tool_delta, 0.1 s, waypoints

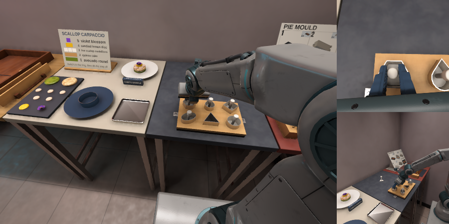R 93 420 484, 0 84 55, 100 1 -2, 19. Base. Camera 485, 0 72 69, 100 0 0

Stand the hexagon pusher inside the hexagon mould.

R500500500499500500508 B500500500
